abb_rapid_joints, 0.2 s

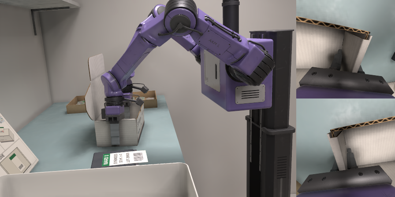R joints 136 7 30 104 -24 -52 71, 472 -96 24, 1 0 -100, 18 98 0, 13. L joints 130 11 32 95 -34 -66 58, 519 151 25, 4 19 -98, 18 97 19, 26. Torso joints 692. Base. Camera 484 1152 391, -8 -97 -22, -99 10 -7
T_ROB_R: MoveAbsJ [136.4,7.4,30.3,104.0,-23.6,-52.3,71.2], vmax, fine, tool0;
T_ROB_R: g_MoveTo 13.1;
T_ROB_L: MoveAbsJ [130.4,10.7,31.7,95.4,-34.2,-66.4,58.4], vmax, fine, tool0;
T_ROB_L: g_MoveTo 25.8;
Set_torso [692.5];
Set_base [0.0,0.0,0.0];

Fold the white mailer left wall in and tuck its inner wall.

T_ROB_R: MoveAbsJ [135.1,7.2,30.1,103.2,-23.5,-52.4,70.8], vmax, fine, tool0;
T_ROB_R: g_MoveTo 0.2;
T_ROB_L: MoveAbsJ [128.3,8.6,30.8,93.9,-34.8,-65.8,59.4], vmax, fine, tool0;
T_ROB_L: g_MoveTo 22.1;
Set_torso [690.7];
